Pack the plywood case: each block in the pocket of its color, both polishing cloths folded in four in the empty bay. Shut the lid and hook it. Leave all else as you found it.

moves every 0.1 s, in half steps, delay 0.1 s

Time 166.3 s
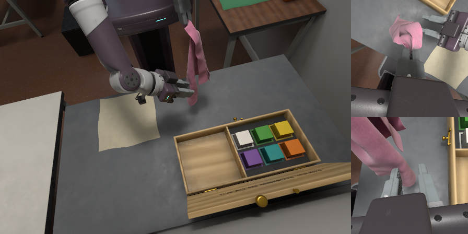C562 R500626339569566529540499408028e438537365 L501575358516595475414500448002e499498438

R474510492494508513500 L501514503502514501500
R464514489492510522500e494490505 L503522507503524499500e502494494
R457520488491510530503e494492508 L500530510503530499500e502492494
R461524490489512534500 L501536513502534501500
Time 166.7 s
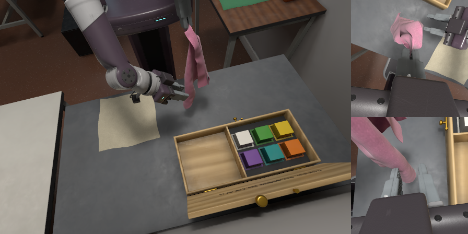C562 R493629336560577522534500406031e437534367 L501581359511596474407501463002e499497437

R468526497489512534500 L505538513502534501500
R476526503489510534500 L517542514503532502500
R481530506489510536504 L526546515503528502500
R483530507489510536500 L533544516502522501500
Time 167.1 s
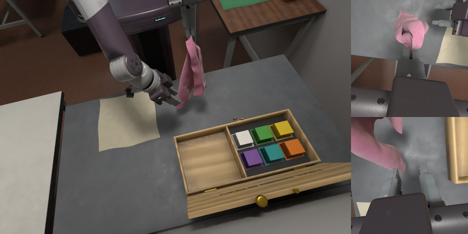C562 R487636336540591511526500403035e440532370 L505591362503597474401500487002e500498435

R485526507492508533500 L539542517503516499500
R488520506492506526500 L542542517503514499500
R492514504494504520500 L540542516503514499500
R495506504 L541542514501512498500
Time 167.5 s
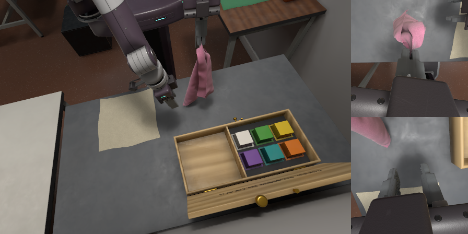C562 R485641337521598504521500402035e446532372 L514601365499597476400499499002e502500431

L543544515501510498500
L545546516504508498500
L547548516
L549548514503502499500
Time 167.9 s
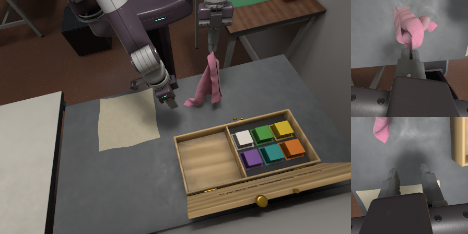C562 R485641337520598504521500402035e446532372 L525611367498597478400499505002e508504424

L549548514
L549548514502500497500
L550548513
L548548511504500498500
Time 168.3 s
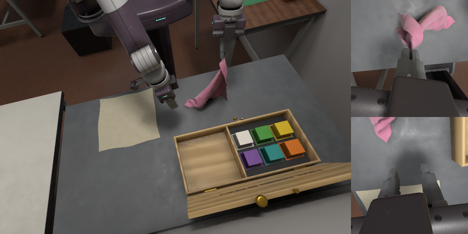C562 R485641337520598504521500402035e446532372 L536622370498598479400499505002e516510417

L549548514
L549548514
L550548513504498498500
L548548511
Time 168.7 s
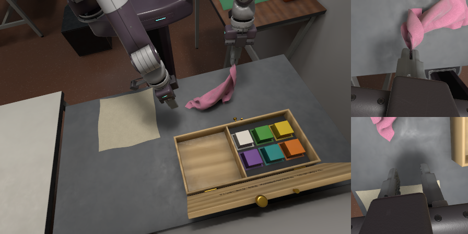C562 R485641337520598504521500402035e446532373 L547634373498598482400499505002e525518412

L548548511
L548546511501500498500
L548546511504500498500
L548548511
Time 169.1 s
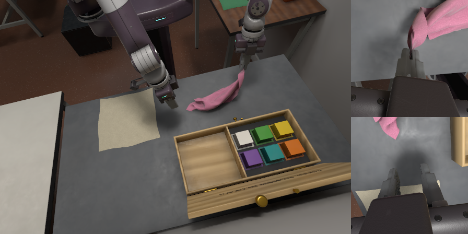C562 R485641337520598504521500402035e446532373 L559645375498599484400499505002e535527408

L548548511501500498500
L550548513504500498500
L548546511
L540538508
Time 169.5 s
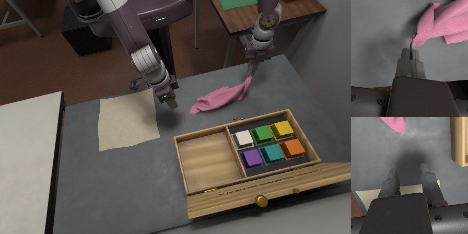C562 R485641337520598504521500402035e446532373 L570656378499599486400499505002e544538407

L531530507501500498500
L515514506
L503502502
hold
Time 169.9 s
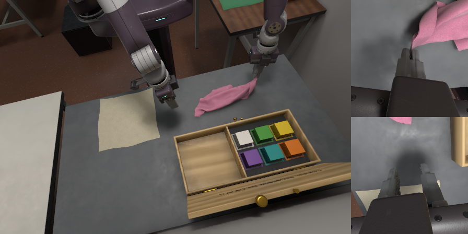C562 R485641337520598504521500402035e446532373 L575661379499599487400500505002e548542407

hold
L497498501
hold
L497498501
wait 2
L504490488503500499500
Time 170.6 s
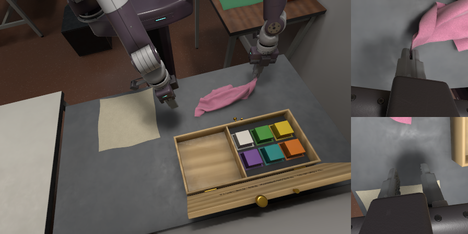C562 R485641337520598504521500402035e446532373 L574661379499599487400500505002e548542407

L512484472
L516482460503500499500
L515486457506502499500
L511500456506504499500
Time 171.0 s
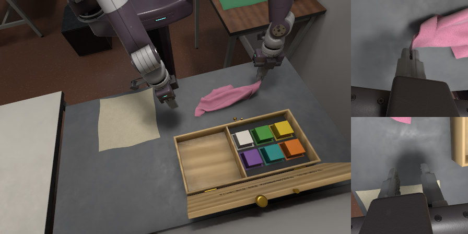C562 R485641337520598504521500402035e446532373 L578658370499600490400500506002e548543402

L508514460506504499500
L505524465506506499500
L502528470506506499500
L499530473507506497500
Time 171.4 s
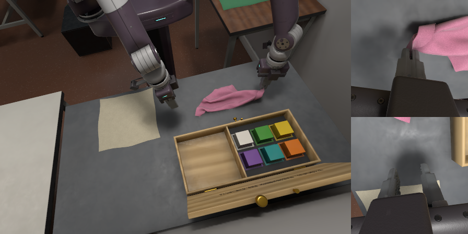C562 R485641337520598504521500402035e446532373 L579663362499600496400499510002e548551395

L499530473505506496500
L500528476504504498500
L500522478506504499528
L498512489
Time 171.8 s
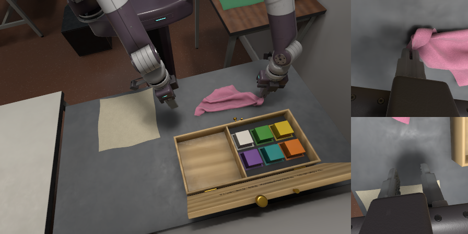C562 R485641337520598504521500402035e446532373 L580670356500600501401500513016e548560390

L498502499
hold
L499494502
L496480502498506499500
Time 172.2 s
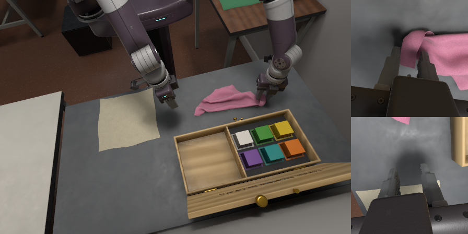C562 R485641337520598504521500402035e446532373 L580670356500600501401500514030e548560390

L493462507500514500500
R503502502497494501500 L486448513500522500500
R511508505496488502500 L481442514500528500500
R518514505497478505500 L473454515502530501500
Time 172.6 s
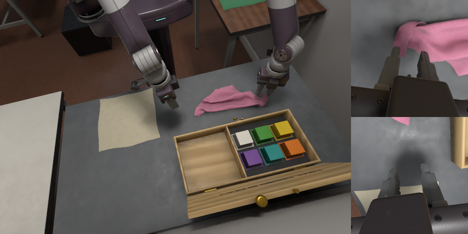C562 R486642338519598503525499403035e447533373 L577660358501600500404501529030e546550392

R523518506497470505500 L466472518502534501500
R525520505495466504500 L461488517501534503500
R525520505495466504500 L458498519501534503503
R524520507495466504500 L458502519500534500500
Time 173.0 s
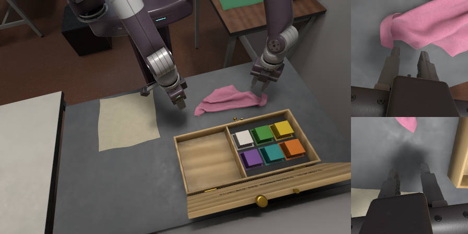C562 R492647338514599505549498413035e453539373 L569657361500600500415500553034e542544393

R524520507494466505500 L458502519500534500500
R527520507494466505500 L458502519502534501500
R527520507495466504500 L459504518502532501500
R525520505495466504500 L459504518500532500500
